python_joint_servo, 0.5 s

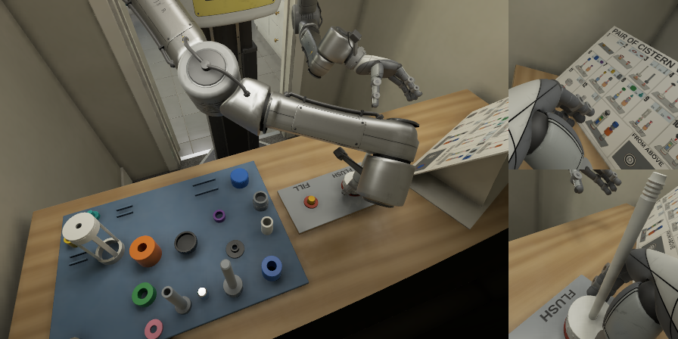R joints 68 0 -63 46 103 -76 -55, 556 163 40, -31 -11 -94, -34 94 0, 62, tips 12 12 134, 25 90 136, 6 90 136, -11 43 71. L joints -32 18 -20 132 -54 -60 141, 399 362 133, 89 -6 -46, -7 -100 0, 104, tips 9 10 133, 25 -112 135, 6 -113 135, -11 -113 131. Torso joints 785. Base. Camera 845 -191 600, -59 18 -79, 33 94 -3
right.servo_j([1.184, -0.003, -1.107, 0.809, 1.789, -1.327, -0.960])
right.gripper.move(0.062)
right.move_thumb(0.012, 0.012, 0.134)
right.move_index(0.025, 0.090, 0.136)
right.move_middle(0.006, 0.090, 0.136)
right.move_ring(-0.011, 0.043, 0.071)
left.servo_j([-0.559, 0.314, -0.350, 2.309, -0.948, -1.050, 2.469])
left.gripper.move(0.104)
left.move_thumb(0.009, 0.010, 0.133)
left.move_index(0.025, -0.112, 0.135)
left.move_middle(0.006, -0.113, 0.135)
left.move_ring(-0.011, -0.113, 0.131)
torso.move(0.785)
base.move(0.000, 0.000, 0.000)

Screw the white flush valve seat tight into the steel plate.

right.servo_j([1.176, -0.007, -1.090, 0.812, 1.770, -1.336, -0.955])
right.gripper.move(0.053)
right.move_thumb(0.013, 0.016, 0.134)
right.move_index(0.025, 0.087, 0.136)
right.move_middle(0.006, 0.083, 0.136)
left.move_middle(0.007, -0.113, 0.135)
